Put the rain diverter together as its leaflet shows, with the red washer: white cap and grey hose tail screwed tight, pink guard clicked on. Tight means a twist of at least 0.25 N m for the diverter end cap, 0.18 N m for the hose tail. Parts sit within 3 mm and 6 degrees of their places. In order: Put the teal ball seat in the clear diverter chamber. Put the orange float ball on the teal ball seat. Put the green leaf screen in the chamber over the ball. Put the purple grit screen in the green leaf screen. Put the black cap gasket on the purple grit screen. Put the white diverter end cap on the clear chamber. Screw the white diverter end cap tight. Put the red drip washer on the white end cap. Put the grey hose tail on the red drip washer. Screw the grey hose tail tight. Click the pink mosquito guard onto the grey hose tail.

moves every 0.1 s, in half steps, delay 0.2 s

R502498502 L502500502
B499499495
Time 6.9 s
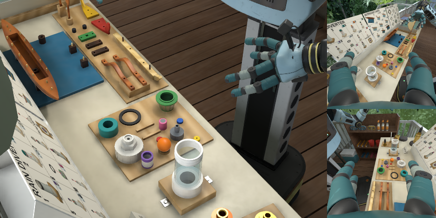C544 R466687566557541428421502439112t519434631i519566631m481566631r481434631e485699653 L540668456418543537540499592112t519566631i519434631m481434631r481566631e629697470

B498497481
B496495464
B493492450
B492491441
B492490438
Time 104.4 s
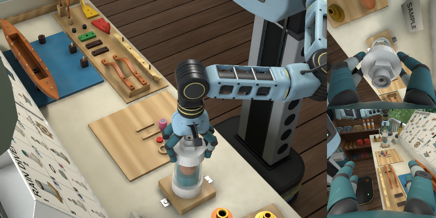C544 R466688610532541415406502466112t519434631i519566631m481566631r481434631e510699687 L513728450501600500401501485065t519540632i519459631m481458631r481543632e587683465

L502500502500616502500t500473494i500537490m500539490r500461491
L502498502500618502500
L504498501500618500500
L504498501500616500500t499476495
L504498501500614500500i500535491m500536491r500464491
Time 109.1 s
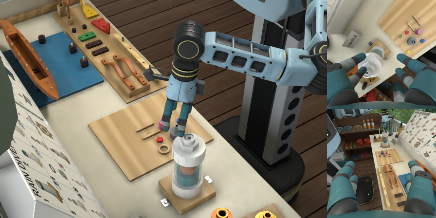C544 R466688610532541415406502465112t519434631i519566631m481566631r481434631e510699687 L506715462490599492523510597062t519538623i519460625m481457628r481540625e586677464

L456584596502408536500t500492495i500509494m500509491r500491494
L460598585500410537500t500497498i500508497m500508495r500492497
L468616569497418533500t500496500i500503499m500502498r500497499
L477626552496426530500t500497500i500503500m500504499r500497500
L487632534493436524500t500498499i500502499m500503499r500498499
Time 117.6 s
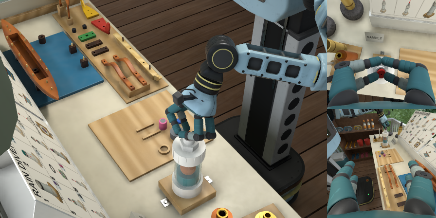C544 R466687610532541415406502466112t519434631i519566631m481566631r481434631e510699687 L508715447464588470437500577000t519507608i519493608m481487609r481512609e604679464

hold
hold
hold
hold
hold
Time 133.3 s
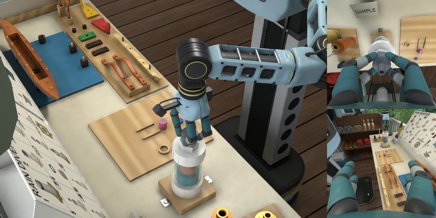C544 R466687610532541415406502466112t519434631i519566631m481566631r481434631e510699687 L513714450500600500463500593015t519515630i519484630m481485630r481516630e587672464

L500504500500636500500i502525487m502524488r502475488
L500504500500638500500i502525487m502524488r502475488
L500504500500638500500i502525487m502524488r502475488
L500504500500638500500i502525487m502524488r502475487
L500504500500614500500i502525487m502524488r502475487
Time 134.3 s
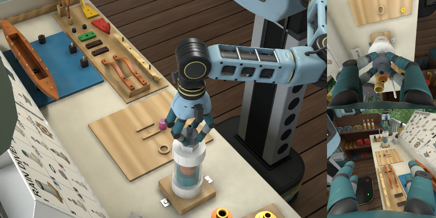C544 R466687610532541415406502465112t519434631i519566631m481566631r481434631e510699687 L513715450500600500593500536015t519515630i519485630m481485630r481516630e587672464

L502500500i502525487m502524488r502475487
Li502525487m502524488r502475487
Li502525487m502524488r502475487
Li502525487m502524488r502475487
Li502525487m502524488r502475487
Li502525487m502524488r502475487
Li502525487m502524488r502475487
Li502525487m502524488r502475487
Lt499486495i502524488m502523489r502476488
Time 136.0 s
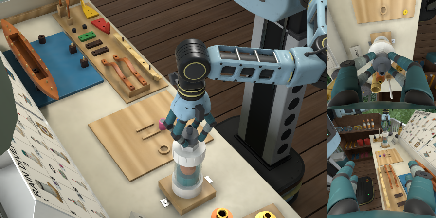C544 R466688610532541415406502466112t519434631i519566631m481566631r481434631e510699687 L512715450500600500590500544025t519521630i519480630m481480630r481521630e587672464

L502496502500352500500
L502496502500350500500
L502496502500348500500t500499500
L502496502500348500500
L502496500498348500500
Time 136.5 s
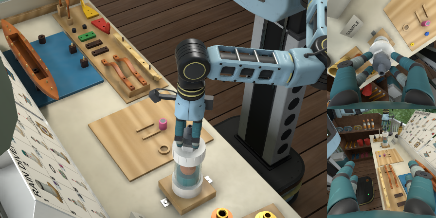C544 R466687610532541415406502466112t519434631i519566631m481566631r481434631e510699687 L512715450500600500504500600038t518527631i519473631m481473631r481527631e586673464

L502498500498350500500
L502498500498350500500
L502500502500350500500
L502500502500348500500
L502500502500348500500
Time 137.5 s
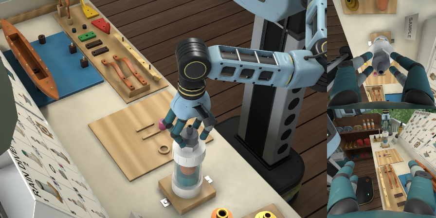C544 R466688610532541415406502466112t519434631i519566631m481566631r481434631e510699687 L512714450500600500416500447037t518526631i519473631m481473631r481527631e586675464

L502498500500348500500
L502500502500348500500
L502500502500348500500
L502500502500350500500
L502500500500350500500
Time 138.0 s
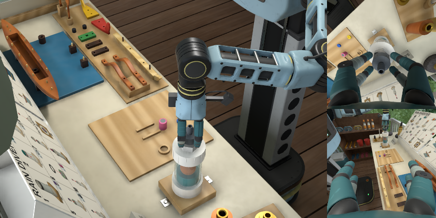C544 R466687610532541415406502465112t519434631i519566631m481566631r481434631e510699687 L512714450500600500508500400037t518526631i519473631m481473631r481527631e586675464

L502500500500350500500
L502498500500348500500
L502498502500378500500
L502498502500426500500
hold
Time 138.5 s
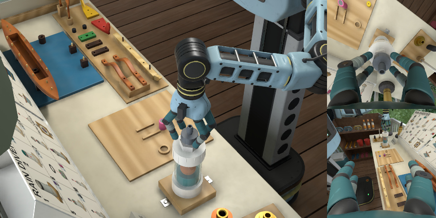C544 R466688610532541415406502466112t519434631i519566631m481566631r481434631e510699687 L512714450501600500592499460037t518526631i519473631m481473631r481527631e585676464

hold
hold
hold
L502500500500504502500t500493500i500508500m500508500r500492500
L502500500500514502500t500497499i500504499m500504499r500496499
L502500500500536500500t500490497i500516495m500516495r500484495
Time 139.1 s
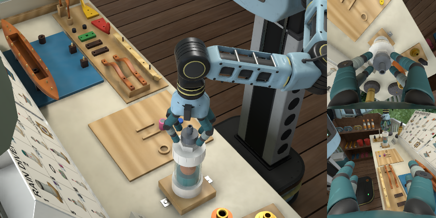C544 R466688610532541415406502466112t519434631i519566631m481566631r481434631e510699687 L512714450501600500598499481037t518526631i519474631m481474631r481526631e585677464

L502500502500562500500t500495500i500505500m500505500r500495500
L502498502500592500500t500502501i500503501m500503501r500500501
L502498502500614500500t500496499i500508498m500506499r500492498
L502500500500628500500t500487494i500521490m500519491r500478490
L502500500500632500500t500478490i500531482m500530483r500467482
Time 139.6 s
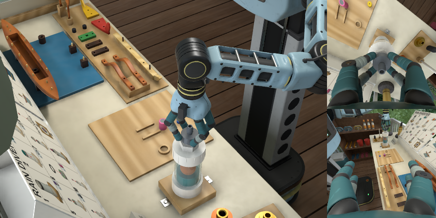C544 R466687610532541415406502465112t519434631i519566631m481566631r481434631e510699687 L512714450500600500584500445024t519521631i519481631m481482631r481520631e586677464

L502498500500634500500t500480491m500528484r500469483
L502498500500634500500i500530483m500526485r500471484
L502498500500634500500t499483493i500530484m500525486
L502498500498634502500
L502498500498636502500
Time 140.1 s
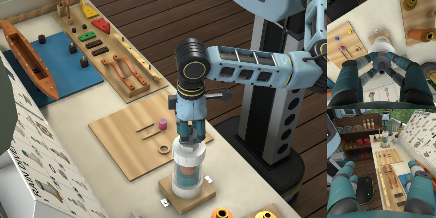C544 R466688610532541415406502466112t519434631i519566631m481566631r481434631e510699687 L512715450500600500504500400018t520517629i519483630m481486629r481515629e586676464

L502498500498636502500
L502498498500636500500
L502498498500634500500
L502498498500634500500
L502498498500634502500
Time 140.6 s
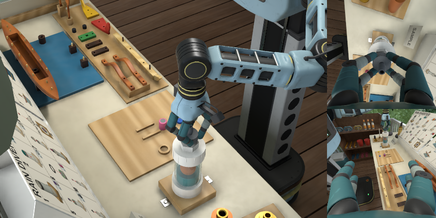C544 R466687610532541415406502465112t519434631i519566631m481566631r481434631e510699687 L513715450500600500420500440018t519517629i519483630m481486629r481515629e586675464

L502498498500634502500
L500498498500634502500
L500498498500634502500
L500498498500636502500e498488498
L500498498500636502500
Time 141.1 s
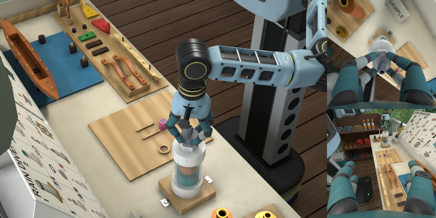C544 R466687610532541415406502465112t519434631i519566631m481566631r481434631e510699687 L513715450500600500405500532018t519517629i519483630m481486629r481515629e586675464

L498496498500636502500
L498496498500634502500i501530482m501525486
L498498500500634500500
L498498500500634500500
L498496500500634500500
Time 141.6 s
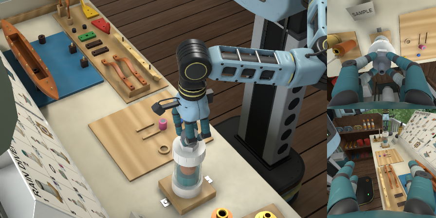C544 R466687610532541415406502465112t519434631i519566631m481566631r481434631e510699687 L513715450500600500473500596017t519517629i519484630m481486629r481515630e587673464

L498496500500636502500
L498496502500636502500
L498496502500636500500
L498496502500628500500
L500496502500592500500i501530483m501525486r501472484
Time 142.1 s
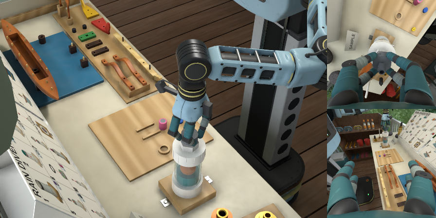C544 R466687610532541415406502466112t519434631i519566631m481566631r481434631e510699687 L513715450500600500564500577017t519517629i519484630m481487629r481515629e587673464

Li501530483m501525487r501472484
hold
Li501530483m501524487r501472484
Li501530483m501524486r501472484
Li501530483m501524486r501472484
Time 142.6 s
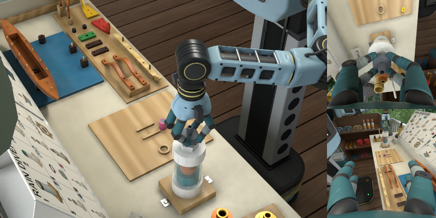C544 R466687610532541415406502466112t519434631i519566631m481566631r481434631e510699687 L513715449500600500593500537017t519517629i519484630m481487629r481515629e587672464

Lt499491497i501516493m501513494r501485493
L500496502500498500500t500501500i500501500m500500501r500501500
L500496502500492500500t500502500i500498500m500498500r500502500
L500498502500486500500t500503500i500496500m500497500r500503500
L501498504500460500500t500505500i500494500m500492500r500506500
L503498503500418500500t499507501i500492501m500489501r500508501
L502498502500382500500t499505501i500494501m500490501r500507501
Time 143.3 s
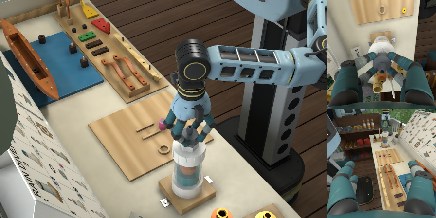C544 R466687610532541415406502466112t519434631i519566631m481566631r481434631e510699687 L512715449500600500591500542025t520521630i519480630m481483630r481520630e587672464

L502500500500360500500t499502501m500495501r500504501
L502500500500352500500r500501500
L502500500500350500500
L502500502500350500500
L502498502500350500500
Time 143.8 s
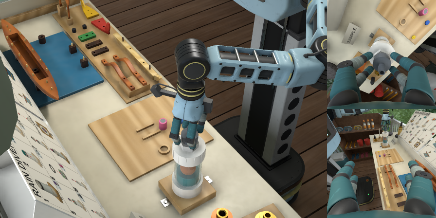C544 R466688610532541415406502466112t519434631i519566631m481566631r481434631e510699687 L512715450500600500526499596037t518527631i519474631m481473631r481527631e586673464

L502498502498348500500e502496500
L504498499498348500500
L504500499498348500500
L502500502500350500500
L502500502500350500500
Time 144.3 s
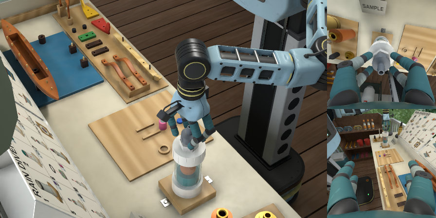C544 R466688610532541415406502466112t519434631i519566631m481566631r481434631e510699687 L512715450500600500427500568037t518526631i519474631m481473631r481526631e586673464

L502498502500350500500
L502498502500348500500
L502498502500348500500
L502500500500348500500
L502500500500350500500
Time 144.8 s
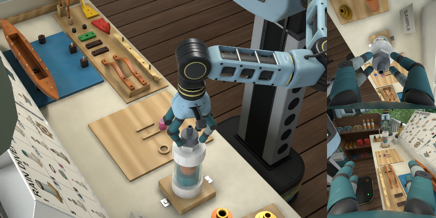C544 R466688610532541415406502465112t519434631i519566631m481566631r481434631e510699687 L512715450500600500405500467037t518526631i519474631m481473631r481526631e587674464

L502500500500350500500
L502500502500350500500
L502498502500350500500
L502498502500348500500
L502498502500348500500
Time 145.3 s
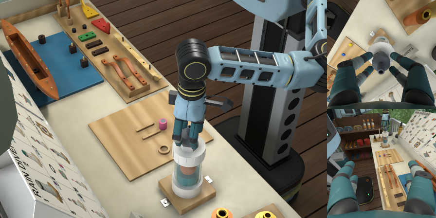C544 R466688610532541415406502465112t519434631i519566631m481566631r481434631e510699687 L512715450500600500485500401037t518526631i519474631m481473631r481526631e586675464

L502500500500348500500
L502500500500350500500
L502500500500350500500
L502498502500376500500
L502498502500420500500
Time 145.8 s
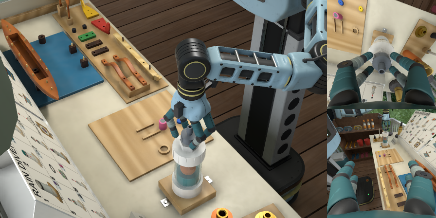C544 R466688610532541415406502466112t519434631i519566631m481566631r481434631e510699687 L512715450500600500580499440037t518526631i519474631m481473631r481526631e586677464

hold
hold
hold
hold
L502500500500506502500t500495500i500506500m500506500r500495500
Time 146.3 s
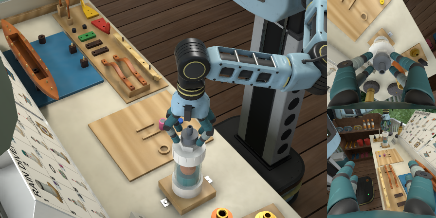C544 R466688610532541415406502466112t519434631i519566631m481566631r481434631e510699687 L512715450501600500598499482037t518526631i519474631m481473631r481526631e585677464

L502500500500516502500t500497500i500503500m500503500r500497500
L502500500500538500500t500491498i500514496m500515496r500486496
L502498502500564500500t500496500i500505500m500505500r500496500
L502498502500592500500t500497501i500503501m500504501r500497501
L502498502500614500500t500498500i500504500m500503500r500497500
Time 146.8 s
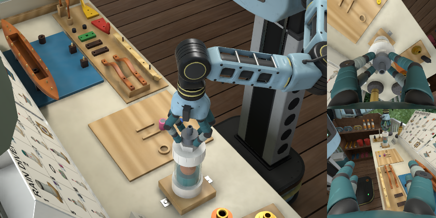C544 R466688610532541415406502465112t519434631i519566631m481566631r481434631e510699687 L512715450500600500596500474027t518522630i519479630m481479630r481521630e586677464

L502500500500626500500t500489496i500518493m500517493r500482493
L502500500500632500500t500481491i500529485m500528485r500470485e500486498
L502500500500634500500t500480490i500530483m500530483r500469483
L502498500500634500500t499482492r500471485
L502498500500636500500
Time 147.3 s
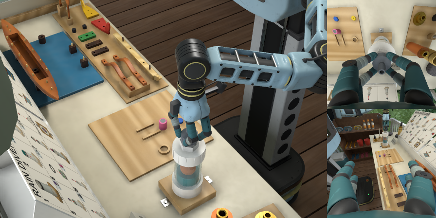C544 R466687610532541415406502465112t519434631i519566631m481566631r481434631e510699687 L512715450500600500542500409017t519516629i519484630m481485630r481516630e586676464

L502498500498636500500m500528484
L502498500498636502500
L502498500500634500500
L502498500500634500500
L502498500500634500500
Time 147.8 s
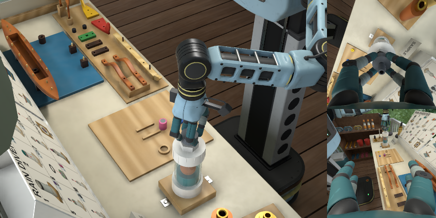C544 R466688610532541415406502465112t519434631i519566631m481566631r481434631e510699687 L513715450500600500457500410016t519516629i519484630m481485630r481515629e586675464

L502498500500634500500
L500498498500636502500
L500498498500636502500
L500498498498636502500
L500498500498634502500
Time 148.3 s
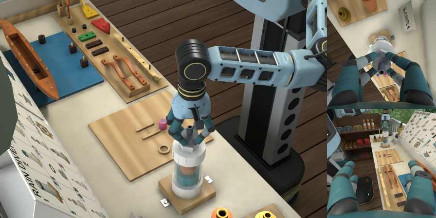C544 R466687610532541415406502465112t519434631i519566631m481566631r481434631e510699687 L513715450500600500401500484016t519516629i519484630m481485630r481515629e586674464

L500498500498634500500
L500498500500634500500
L500496500500636500500
L500496500500636502500
L500498500500636502500
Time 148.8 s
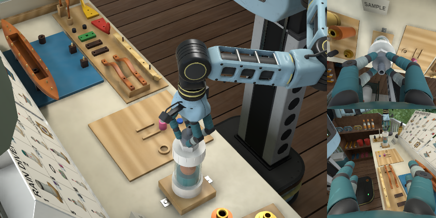C544 R466687610532541415406502465112t519434631i519566631m481566631r481434631e510699687 L513715450500600500438500579016t519516629i519484630m481485630r481515630e587674464

L500498500500634502500
L500498500500634500500
L500496500500634500500t499484493r501472484
L500496500500636500500
L500496502500636500500
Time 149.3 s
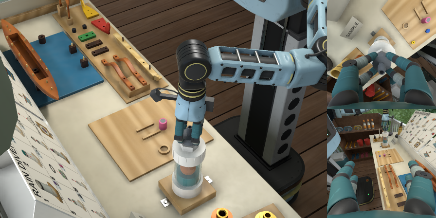C544 R466687610532541415406502466112t519434631i519566631m481566631r481434631e510699687 L513715450500600500530500595016t519516629i519484630m481485630r481515630e587673464

L500496502500628500500
L500496502500592500500
hold
hold
Lt499486494i501525486m501525486r501475486
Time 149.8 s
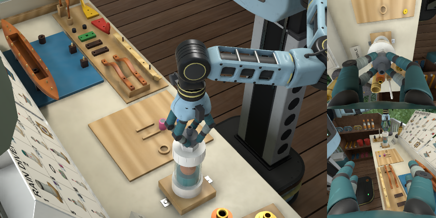C544 R466687610532541415406502466112t519434631i519566631m481566631r481434631e510699687 L513715450500600500590500544016t519516629i519484630m481485629r481515630e587673464

Lt499490497i501520491m501519491r501481491
Li501520491m501519491r501480491
Lt500495498i500510496m500510496r500489496
L502498502500498500500t500499499i500500499m500501500r500499500
L502498502500494500500t500501500i500498500m500498500r500501500
L502498502500488500500t500503500i500496500m500496500r500503500
L500498502500460500500t500506500i500493500m500492500r500507500
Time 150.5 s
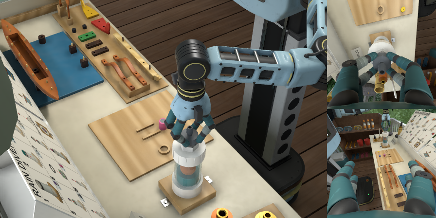C544 R466687610532541415406502466112t519434631i519566631m481566631r481434631e510699687 L512715450501600500593500537019t519518630i519483630m481484630r481517630e587673464

L500498502500418500500t499508501i500492501m500491501r500509501
L502498502500382500500t499505501r500509501
L502500500500362502500r500505501e502498500
L502500500500354502500r500501500
L504500499500352500500
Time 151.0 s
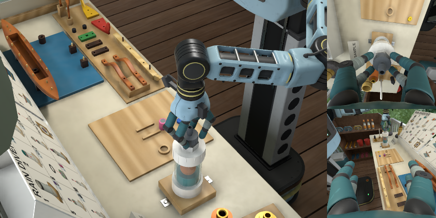C544 R466688610532541415406502466112t519434631i519566631m481566631r481434631e510699687 L512715450501600500572499569035t519526631i519475630m481475631r481526631e586673464

L504498501500350500500
L502498502500350500500
L502498502500350500500
L502500502500350500500
L502500502500350500500
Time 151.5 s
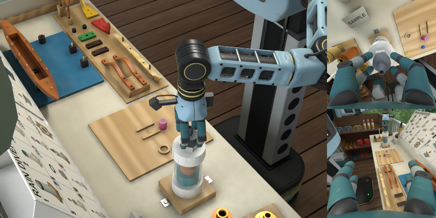C544 R466688610532541415406502466112t519434631i519566631m481566631r481434631e510699687 L512715450500600501475499597037t518526631i519474631m481474631r481527631e587673464

L502500500500352500500
L502500500500352500500
L502498500500352500500
L502498502500350500500
L502498502500350500500
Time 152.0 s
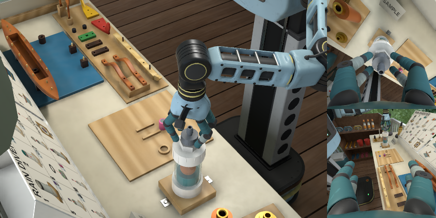C544 R466688610532541415406502466112t519434631i519566631m481566631r481434631e510699687 L512715450500600501403499524037t518526631i519474631m481474631r481527631e587674464

L502500502500350498500
L502500500500350498500
L502500500500376500500
L502500502500422500500
hold
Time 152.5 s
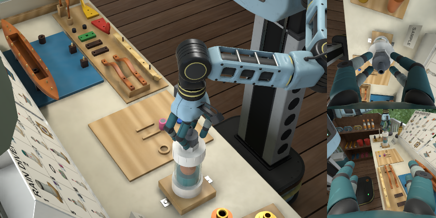C544 R466688610532541415406502466112t519434631i519566631m481566631r481434631e510699687 L512715450500600500433500426037t518526631i519474631m481474631r481527631e586675464

L502498502
hold
hold
L502500500500506500500t500495500i500505500m500506500r500494500
L502500500500514500500t500489500i500511500m500512500r500488500e502494500
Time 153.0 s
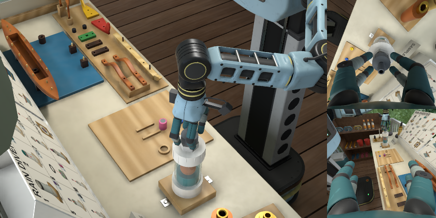C544 R466688610532541415406502466112t519434631i519566631m481566631r481434631e510699687 L512715450500600500461500408037t518526631i519474631m481474631r481527631e586676464

L502500502500538500500t500489500i500511500m500512500r500488500
L502498502500562500500t500498500i500505499m500505499r500495499
L502498500500592500500t500492496i500515494m500513494r500488494
L502500500500612500500t500485493i500526488m500524488r500478489
L502498500500626502500t500479490i500533482m500531483r500471484
